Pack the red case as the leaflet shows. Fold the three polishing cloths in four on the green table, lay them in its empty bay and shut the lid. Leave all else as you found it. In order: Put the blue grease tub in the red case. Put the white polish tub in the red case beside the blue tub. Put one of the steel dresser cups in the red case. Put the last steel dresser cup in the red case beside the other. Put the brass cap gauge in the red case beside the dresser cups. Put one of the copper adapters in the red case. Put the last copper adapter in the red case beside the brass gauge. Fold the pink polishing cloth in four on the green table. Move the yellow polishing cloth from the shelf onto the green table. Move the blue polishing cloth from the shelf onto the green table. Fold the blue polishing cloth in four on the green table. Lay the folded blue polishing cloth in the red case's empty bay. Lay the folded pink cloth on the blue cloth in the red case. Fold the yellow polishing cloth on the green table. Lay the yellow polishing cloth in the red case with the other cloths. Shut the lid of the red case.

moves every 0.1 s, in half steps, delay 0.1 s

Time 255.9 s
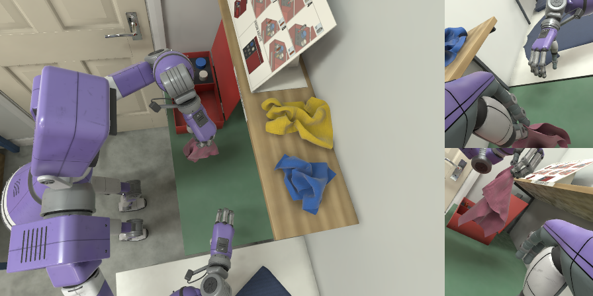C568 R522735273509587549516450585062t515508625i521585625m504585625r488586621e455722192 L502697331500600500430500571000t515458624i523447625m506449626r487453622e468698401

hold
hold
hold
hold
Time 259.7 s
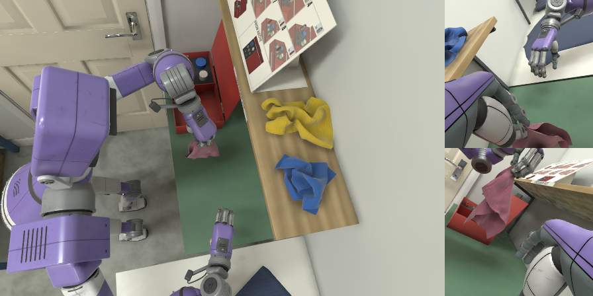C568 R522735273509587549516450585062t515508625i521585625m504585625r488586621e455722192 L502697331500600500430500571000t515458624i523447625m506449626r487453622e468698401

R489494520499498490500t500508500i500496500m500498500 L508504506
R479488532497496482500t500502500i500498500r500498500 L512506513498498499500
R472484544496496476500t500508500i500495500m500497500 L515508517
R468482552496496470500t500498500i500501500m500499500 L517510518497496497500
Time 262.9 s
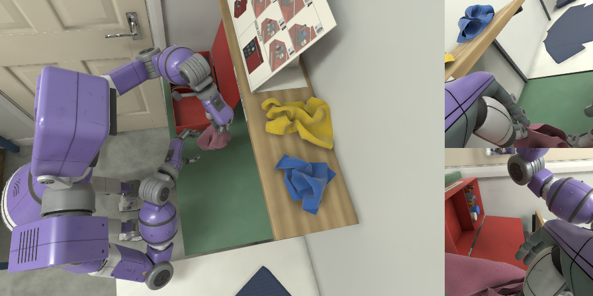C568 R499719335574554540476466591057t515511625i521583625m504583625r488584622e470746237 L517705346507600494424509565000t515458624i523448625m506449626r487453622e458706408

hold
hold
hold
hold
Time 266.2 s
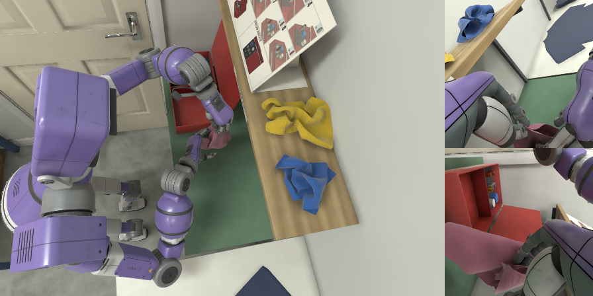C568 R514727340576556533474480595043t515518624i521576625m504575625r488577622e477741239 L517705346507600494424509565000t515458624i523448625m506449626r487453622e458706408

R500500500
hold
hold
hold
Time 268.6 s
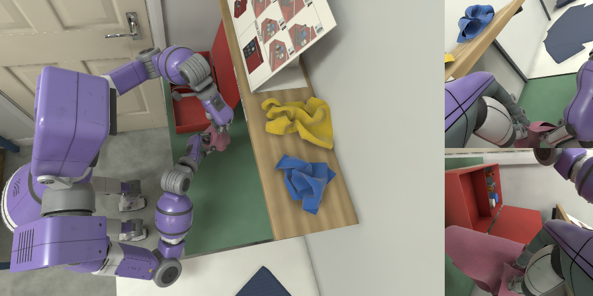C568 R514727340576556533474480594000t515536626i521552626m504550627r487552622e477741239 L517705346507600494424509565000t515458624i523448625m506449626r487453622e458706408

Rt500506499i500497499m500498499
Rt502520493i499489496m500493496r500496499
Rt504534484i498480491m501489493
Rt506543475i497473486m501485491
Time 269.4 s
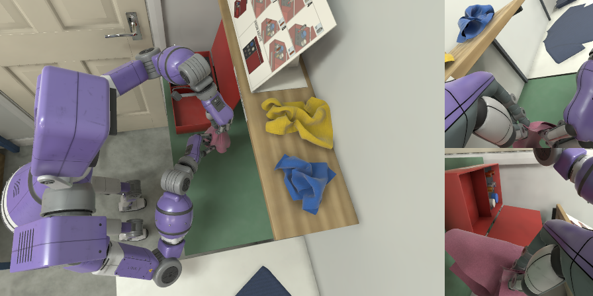C568 R514727340576556533474480594000t515538625i521550626m504550626r487549622e477741239 L517705346507600494424509565000t515458624i523448625m506449626r487453622e458706408

hold
hold
hold
hold
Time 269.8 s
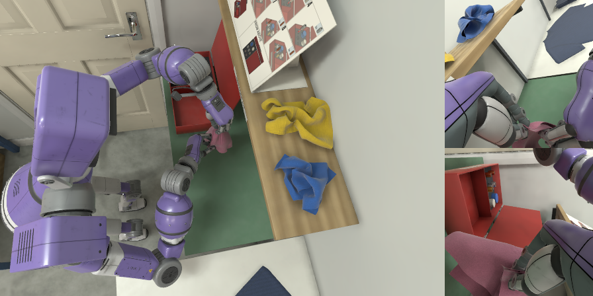C568 R514727340576556533474480594000t515538625i521550626m504550626r487549622e477741239 L517705346507600494424509565000t515458624i523448625m506449626r487453622e458706408

hold
hold
hold
hold
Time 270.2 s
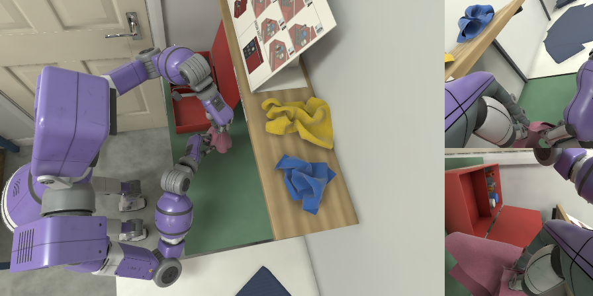C568 R514727340576556533474480594000t515538625i521550626m504550626r487549622e477741239 L517705346507600494424509565000t515458624i523448625m506449626r487453622e458706408

hold
hold
hold
hold
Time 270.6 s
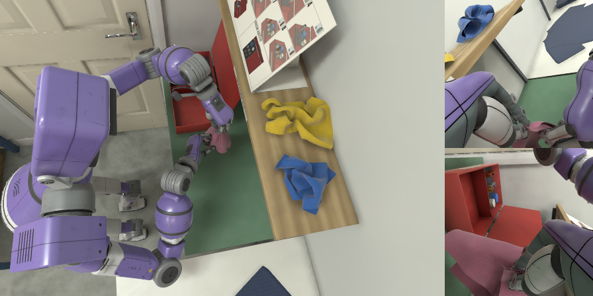C568 R514727340576556533474480594000t515538625i521550626m504550626r487549622e477741239 L517705346507600494424509565000t515458624i523448625m506449626r487453622e458706408

hold
hold
hold
hold
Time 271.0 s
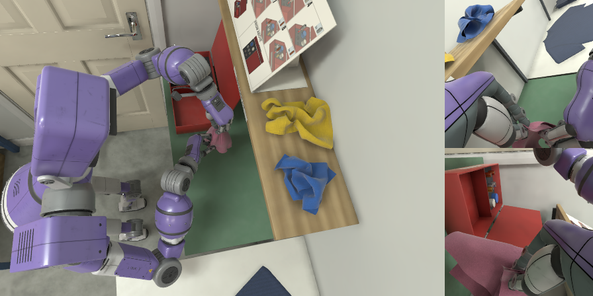C568 R514727340576556533474480594000t515538625i521550626m504550626r487549622e477741239 L517705346507600494424509565000t515458624i523448625m506449626r487453622e458706408

hold
R498498492497500503500 L500500494500502500500
R494496483496500507500 L502500485500506500500
R487494472493498512500 L503502472501510502500
R482492463489498520500 L503504462502514501500
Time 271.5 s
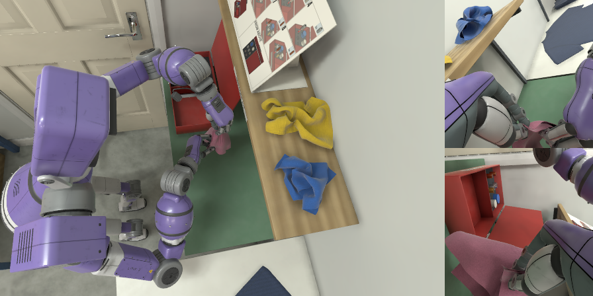C568 R513726337574560531474482595000t515538625i521550626m504550626r487549622e479739237 L518705344506600494426509567000t515458624i523448625m506449626r487453622e460706406

R481490458487500522500 L503502458502516501500
R478488454488500524500 L504504453502518501500
R481488451488500524500 L505504449502520501500
R483484451488498524500 L505504447502518501500
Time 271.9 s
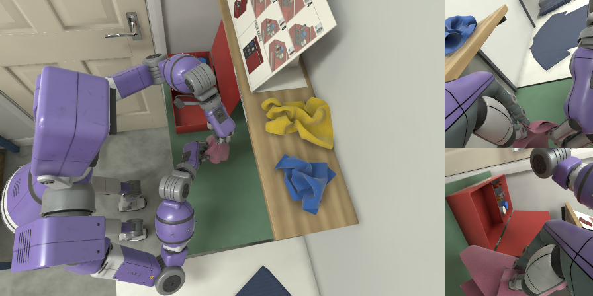C568 R507724326561575525477486596000t515538625i521550626m504550626r487547622e482733232 L518706333504600495437506577000t515458624i523448625m506449626r487453622e466706400

R484482446488498524500 L505506441501518502500
R485480442488500526500m502485492 L507506438501520502500
R489480441488500524500 L505506439500520500500
R488478439488500524500e505472472 L504506435500520500500
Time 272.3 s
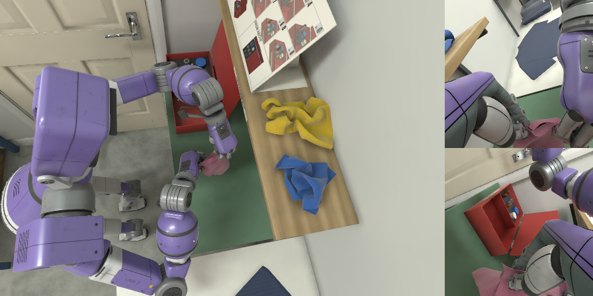C568 R504721316548585520478490597000t515538625i521550626m503550626r487547622e484726225 L519707322502600496447505585000t515458624i523448625m506448626r487453622e473706391

R489480441488502524500i497474486e504476474 L506506436500518500500
R490480438488502526500t506543476 L506506434500518500500
R495482439490502523500 L506506436500518500500
R496484439489502521500 L508508434499518498500
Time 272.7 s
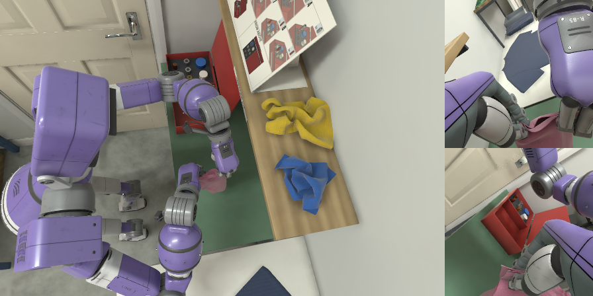C568 R501717302532594512480494598000t515539625i521550626m502549626r487548622e484721219 L520709308501600496459504591000t514458624i523448625m506448626r487453622e479705380

R499488440488502518500 L508508434499516498500
R503488439488502518500 L506508434499516498500
R503488439488502518500 L506506436499516498500
R503490439490502517500 L508508436498514499500
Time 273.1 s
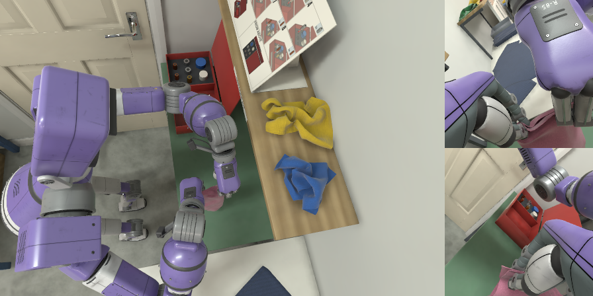C568 R500714287518598503482500598000t515539625i521550626m502549626r487549622e482716212 L521710292501600496473504596000t514458624i523448625m506448626r487453622e484704369

R503492439489502515500e483468457 L508508436498514499500
R505492439489502513500e480462454 L510508435498514499500
R505494439488502511500e479472460 L511506437497508497500
R506498436490502509500e474470457 L512506437495504497500m499515492
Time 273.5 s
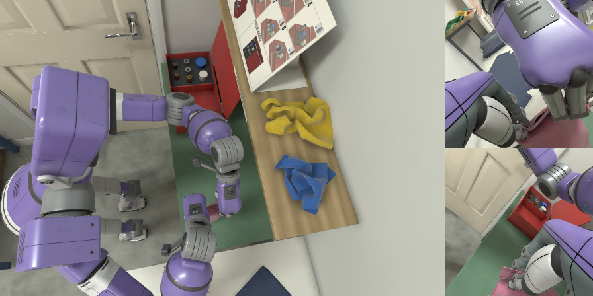C568 R501713273507600495483506598000t515539625i521550626m502549626r487549623e478710203 L522712277501600494482506598000t514458624i523448625m506448626r487453622e486702358

R508502436491502504500e467466453 L513506439493502498500e506490459
R508502436490500503500e467472459 L513506439493500498500e506476469
R509502438490500503500 L513504441493500496500e507466478
R510504442492500502500 L514504445493498498500e507466478
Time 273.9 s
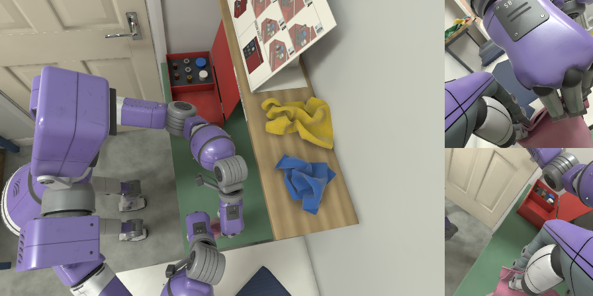C568 R502713259504599489483511598000t515539625i521550626m502549627r487549623e471704195 L524713263501599489484511598000t515458624i523448625m506448627r487453622e487698350

R507504457494502502500 L512504460493498498500e506476482
R503502472e485484483 L510504475e500486492
R501500487496500501500e491486490
hold
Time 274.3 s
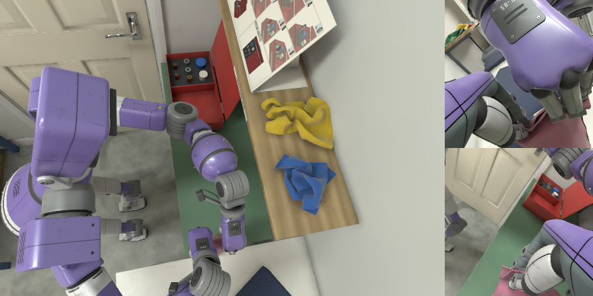C568 R503713253502599487484514598000t515539625i521550626m502549627r487549623e468702191 L525713256502599486484514598000t515458624i523448625m506448627r487453622e488694346

L505502503
hold
hold
hold
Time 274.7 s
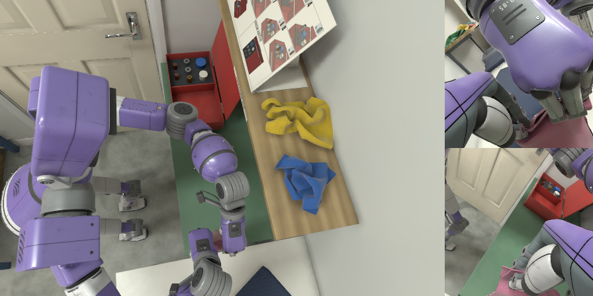C568 R503713252502599486483514598000t515539625i521550626m502549627r487549623e468702191 L525713256502599486484514598000t515458624i523448625m506448627r487453622e488694346

hold
hold
hold
hold
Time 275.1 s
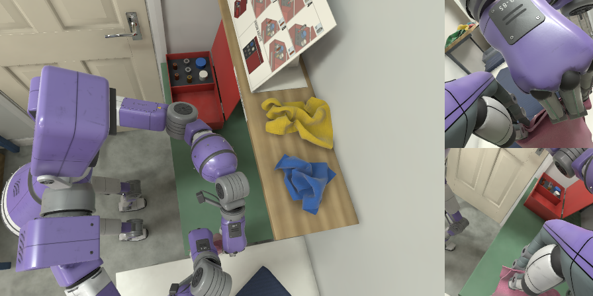C568 R503713252502599486483514598000t515539625i521550626m502549627r487549623e468702191 L525713256502599486484514598000t515458624i523448625m506448627r487453622e488694346

hold
hold
hold
hold
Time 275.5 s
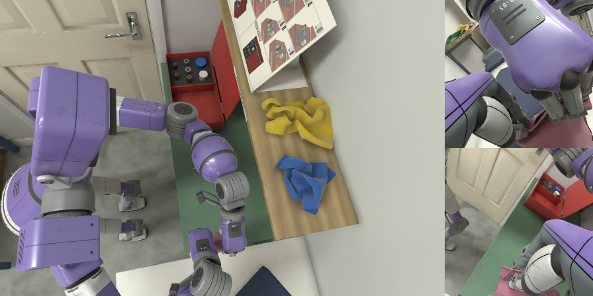C568 R503713252502599486483514598000t515539625i521550626m502549627r487549623e468702191 L525713256502599486484514598000t515458624i523448625m506448627r487453622e488694346

hold
hold
hold
hold
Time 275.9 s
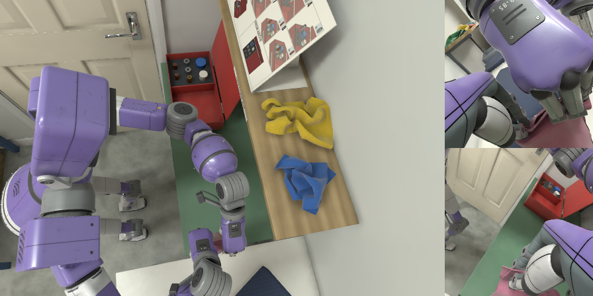C568 R503713252502599486483514598000t515539625i521550626m502549627r487549623e468702191 L525713256502599486484514598000t515458624i523448625m506448627r487453622e488694346

hold
hold
hold
hold
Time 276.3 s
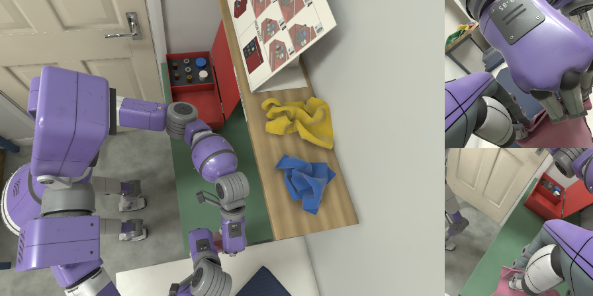C568 R503713252502599486483514598000t515539625i521550626m502549627r487549623e468702191 L525713256502599486484514598000t515458624i523448625m506448627r487453622e488694346

hold
hold
hold
hold
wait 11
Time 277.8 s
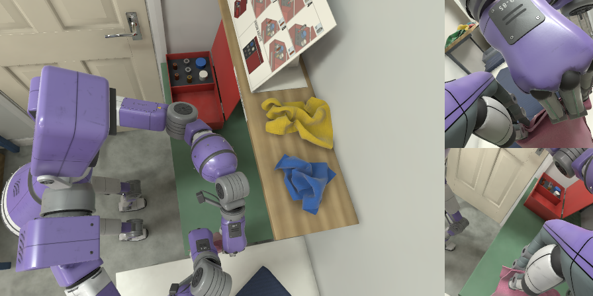C568 R503713252502599486483514598000t515539625i521550626m502549627r487549623e468702191 L525713256502599486484514598000t515458624i523448625m506448627r487453622e488694346

hold
hold
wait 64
R500506494 L504506499
R500510485498500499500 L504510491498500499500e500498500
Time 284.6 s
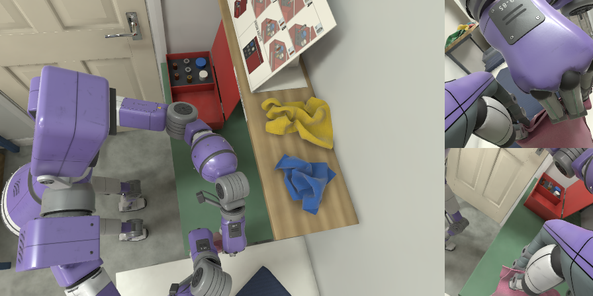C568 R503714252502599486483514598000t514539625i521550626m502549627r487549623e468702191 L525713255502599486484514598000t515458624i523448625m506448627r487453622e488694346

R500518475 L505520480495500497500e501494498
R501524473495500497500 L504526476495498497500e501494498
R501530481493502498500 L503530487495498497500e500500508
R499530498493502498500 L501532502493498498500e500504525
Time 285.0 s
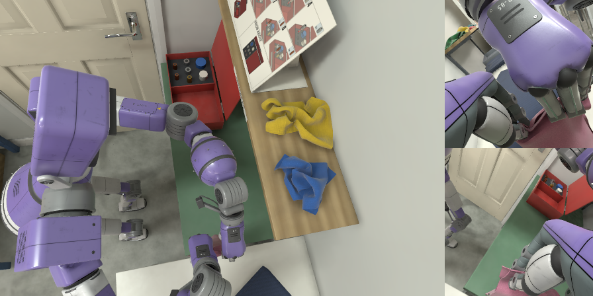C568 R504718247503599484484517597000t514539625i521550626m502549627r487549623e463701188 L525717251503599483484517597000t514458624i523448625m506448627r487453622e488693346

R495530520491500496500 L498530523491500498500e499510544
R491530537489500497500 L496530540489500499500e496522557
R493528543489500497500 L496530547489500499500e491532562
R491530546491500498500r502492496 L494532549489500499500
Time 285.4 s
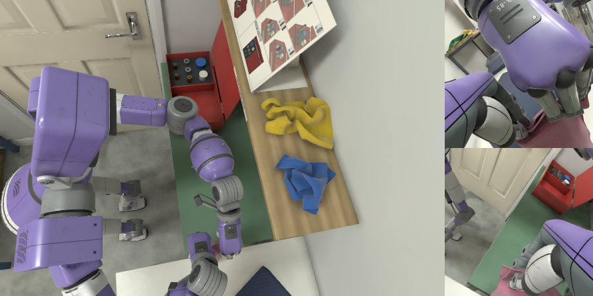C568 R503724252504597477484523596000t514539625i521550626m502550627r487550623e467705191 L524724256504597477484524596000t514458624i523448625m506448627r487453622e487697356

R491532546491500498500 L494532547491500498500
R491534546493500498500 L496534547493498498500
R493534545493500498500 L498536546494498500500
R493534543 L498536546496500499500
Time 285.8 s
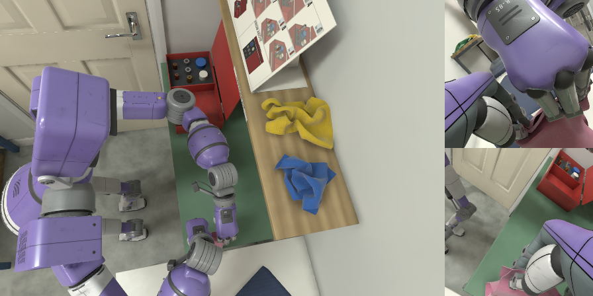C568 R501730261505596472485529594000t514539625i521550626m502550627r487547622e472710197 L523730264506596471484530594000t514458624i523447625m506448627r487453622e484705367

R493536543496500499500 L496536547496500499500
R492534541495500497500 L495536545496500499500
R490536542495500497500 L495538545496500499500
R492536541496500499500 L497536542496500499500
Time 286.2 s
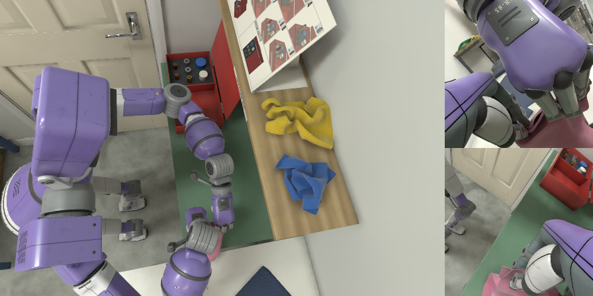C568 R500739270506594467485533593000t514539625i521550626m502550627r487547622e476715203 L521739274506594467485533593000t514458624i523447625m506448627r487453622e479711376

R493536543496500499500 L497536544496500499500
R493534543495500497500 L496536547496498499500
R491534544495500497500 L495536545496498499500
R491534544 L495536545496500499500
